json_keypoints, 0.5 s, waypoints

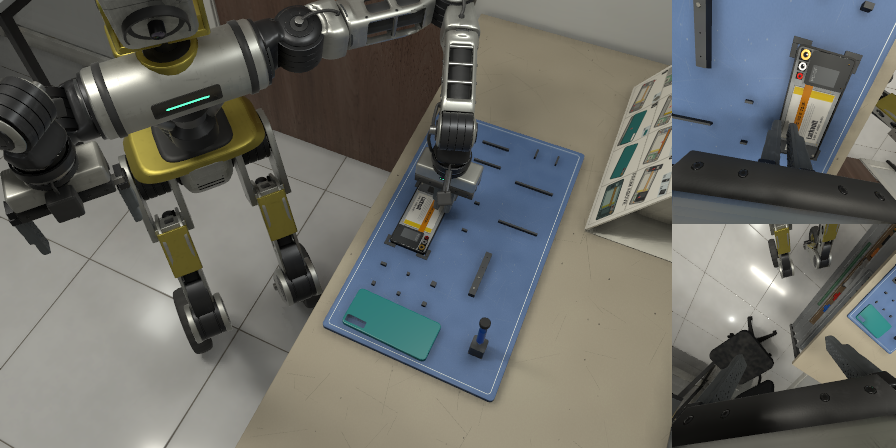R 359 -183 381, 0 0 -100, 0 100 0, 110. L 326 389 45, 0 0 -100, -76 -65 0, 10. Base. Camera 910 -45 1059, -52 19 -83, 40 92 -4
{"right": {"points": [358.7, -183.0, 501.3, 359.0, -248.3, 381.5, 359.0, -118.3, 381.2]}, "left": {"points": [326.4, 389.7, 165.0, 315.0, 379.9, 45.0, 337.6, 399.0, 45.0]}, "base": [0.0, 0.0, 0.000]}

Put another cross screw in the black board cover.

{"right": {"points": [358.7, -183.1, 501.3, 358.9, -248.3, 381.5, 358.9, -118.3, 381.2]}, "left": {"points": [479.8, 383.9, 160.4, 468.4, 374.5, 40.4, 491.4, 393.6, 40.4]}, "base": [-0.1, -0.1, 0.000]}
